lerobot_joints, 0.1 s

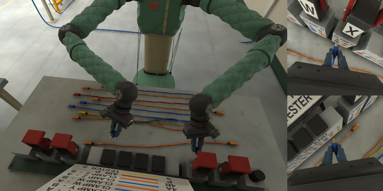R joints 83 25 -83 78 -127 87 -100, 1008 -106 123, 44 -23 -87, -45 -89 0, 17. L joints 92 38 -100 83 -117 68 -111, 1013 253 99, 49 14 -86, 27 -96 0, 17. Torso joints 625. Base. Camera 1254 53 764, -59 -8 -81, -15 99 1
{"right_j1.pos": 83.0, "right_j2.pos": 24.8, "right_j3.pos": -83.1, "right_j4.pos": 78.3, "right_j5.pos": -126.8, "right_j6.pos": 87.0, "right_j7.pos": -100.1, "right_grip.pos": 15, "left_j1.pos": 91.6, "left_j2.pos": 37.6, "left_j3.pos": -99.7, "left_j4.pos": 82.7, "left_j5.pos": -117.1, "left_j6.pos": 67.7, "left_j7.pos": -111.3, "left_grip.pos": 15, "t1.pos": 624.7, "forward.pos": 0.0, "left.pos": 0.0, "turn_left.pos": 0.0}

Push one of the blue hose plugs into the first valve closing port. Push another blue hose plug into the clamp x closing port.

{"right_j1.pos": 83.0, "right_j2.pos": 21.5, "right_j3.pos": -84.0, "right_j4.pos": 77.0, "right_j5.pos": -126.9, "right_j6.pos": 83.8, "right_j7.pos": -104.0, "right_grip.pos": 0, "left_j1.pos": 91.3, "left_j2.pos": 38.5, "left_j3.pos": -99.6, "left_j4.pos": 83.1, "left_j5.pos": -116.9, "left_j6.pos": 65.4, "left_j7.pos": -114.6, "left_grip.pos": 1, "t1.pos": 624.6, "forward.pos": 0.1, "left.pos": 0.0, "turn_left.pos": 0.0}
